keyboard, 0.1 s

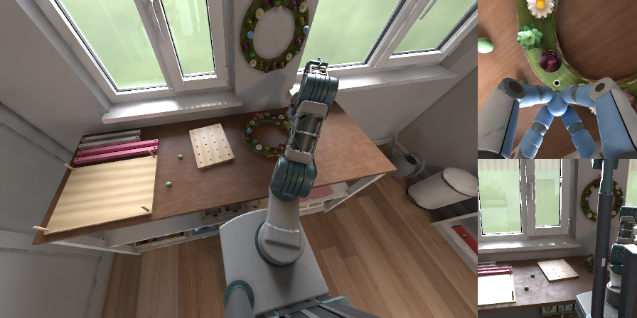R 321 611 712, 0 100 3, -37 -3 93, 19, tips 0 -20 157, 20 0 156, 0 18 157, -18 0 157. Base. Camera 1490, 0 82 57, 100 0 0

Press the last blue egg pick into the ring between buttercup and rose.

> f8 w1 x15
